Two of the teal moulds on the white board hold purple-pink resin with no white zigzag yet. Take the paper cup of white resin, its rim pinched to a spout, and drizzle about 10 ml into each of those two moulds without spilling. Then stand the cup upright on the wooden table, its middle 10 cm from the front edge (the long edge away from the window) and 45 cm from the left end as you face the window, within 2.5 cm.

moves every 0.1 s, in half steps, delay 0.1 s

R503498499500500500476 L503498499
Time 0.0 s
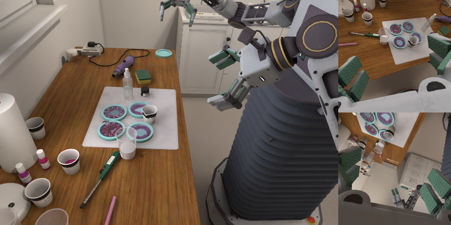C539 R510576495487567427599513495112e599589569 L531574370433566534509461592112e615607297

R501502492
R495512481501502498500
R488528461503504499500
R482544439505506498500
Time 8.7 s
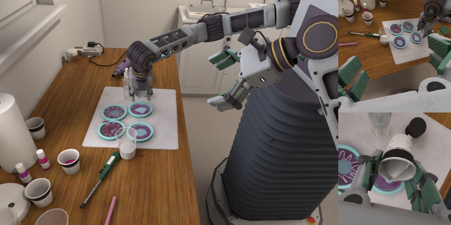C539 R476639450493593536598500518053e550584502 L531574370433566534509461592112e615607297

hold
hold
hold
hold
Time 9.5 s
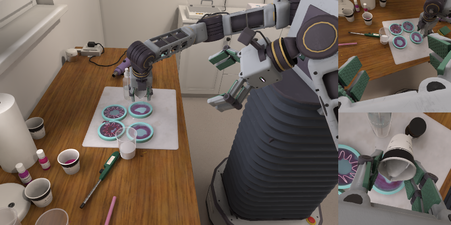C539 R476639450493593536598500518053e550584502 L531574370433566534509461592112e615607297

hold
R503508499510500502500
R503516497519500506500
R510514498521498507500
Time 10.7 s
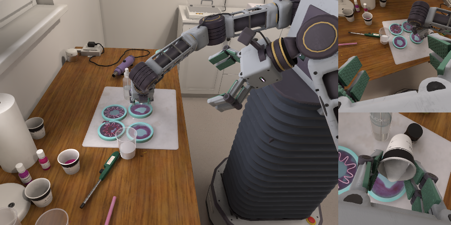C539 R476643448489580559598500519053e550581488 L531574370433566534509461592112e615607297

R491496496
R497496497502500501500
R504496500
R513496501501500503500
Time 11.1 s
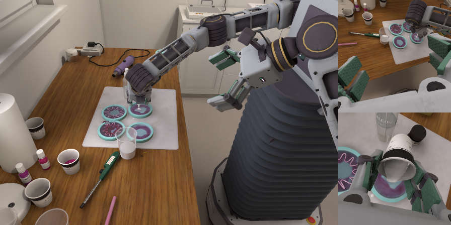C539 R475643446489579560598500519053e550581485 L531574370433566534509461592112e615607297

R518496503501500503500
R521498502502500501500
R520498504
R514496502503500499500e500490500
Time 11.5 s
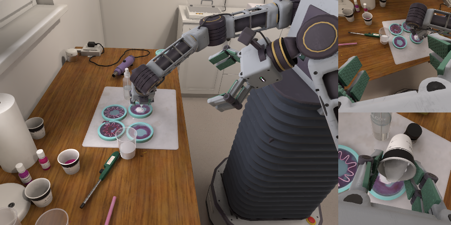C539 R478643447488578561598501519053e550581488 L531574370433566534509461592112e615607297

R508496501e496484490
R501496498502500501500
R494496498
R488496497502500501500
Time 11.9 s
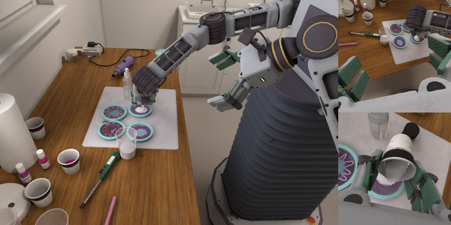C539 R478643446488577562598500519053e549579487 L531574370433566534509461592112e615607297

R484496498
R486496497502500501500
R491494496
R497496497502500501500
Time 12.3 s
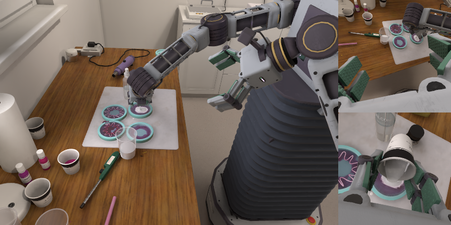C539 R475643445488576564598500519053e550579481 L531574370433566534509461592112e615607297

R504496500
R514496502502500501500
R517498505
R510500506490500498500
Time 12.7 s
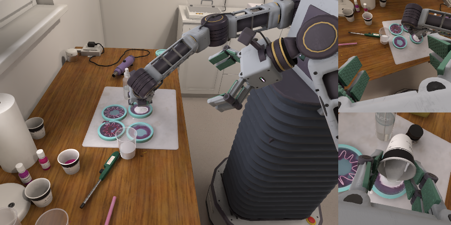C539 R477642445488575565598500519053e550579482 L531574370433566534509461592112e615607297

R504500506476500496500
R501496507472500495500
R503492508472500495500
R502488505470500494500
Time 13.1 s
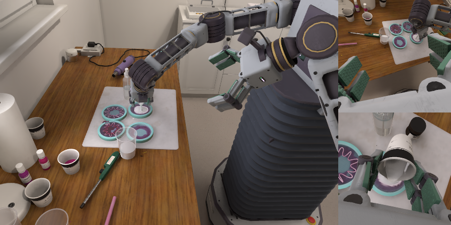C539 R477642445490586549598501519053e549579493 L531574370433566534509461592112e615607297

R502486505473500493500
R502490505484500496500
hold
hold
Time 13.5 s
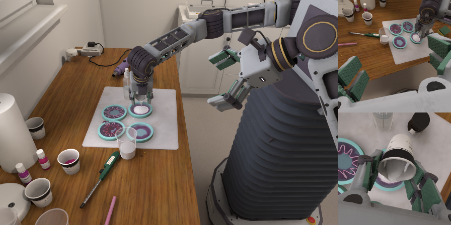C539 R477641446492592538598500519053e549579499 L531574370433566534509461592112e615607297

R502498501
hold
hold
hold
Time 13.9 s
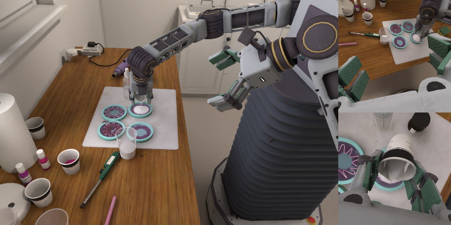C539 R477641446493592538598500519053e549579499 L531574370433566534509461592112e615607297

hold
hold
hold
hold
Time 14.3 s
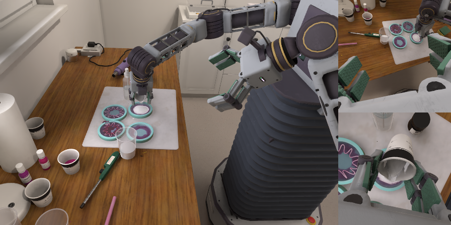C539 R477641446493592538598500519053e549579499 L531574370433566534509461592112e615607297

hold
hold
hold
R502494494499496502500
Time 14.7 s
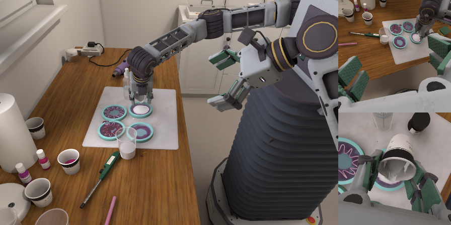C539 R477641446493592538598500519053e549579499 L531574370433566534509461592112e615607297

R502492486499488502500
R500490474502478501500
R498490462504470502500
R497490455504466502500
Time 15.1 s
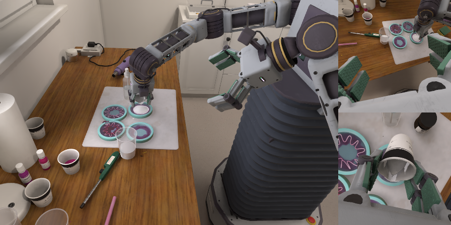C539 R477640440486592538594501534053e548578497 L531574370433566534509461592112e615607297

R498490454504464502500
R500492452504462502500
R500496452501462503500
R498498452501462503500
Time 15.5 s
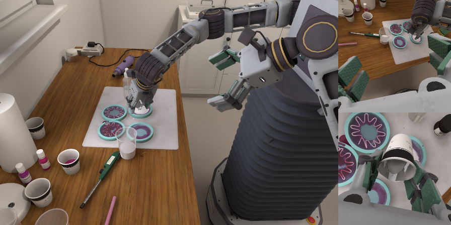C539 R476639429475590534581501559053e548576492 L531574370433566534509461592112e615607297

R498500452503464503500
R500502452503464503500
R501504455501466503500e502508479
R500504468499474502500
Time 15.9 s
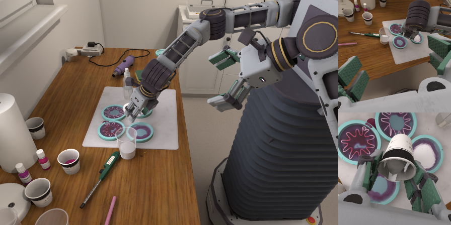C539 R475640419464589528562500578053e548576488 L531574370433566534509461592112e615607297

R504504480501484503500
R504506491506494511500
R505508498511498520500
R510506506514500523500
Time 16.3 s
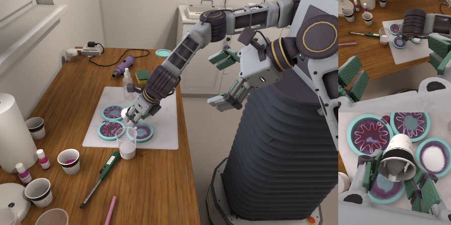C539 R475642415456585529556501583053e549577486 L531574370433566534509461592112e615607297

R515498511516500524500
R514494508516500524500
R512494503515500521500
R506496496509500515500
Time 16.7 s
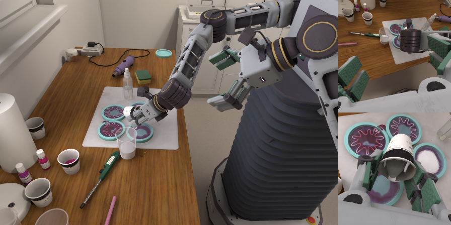C539 R478642417442572539556501583053e549576485 L531574370433566534509461592112e615607297

R499496491504500506500
R494496489
R495496487502500501500
R497496486
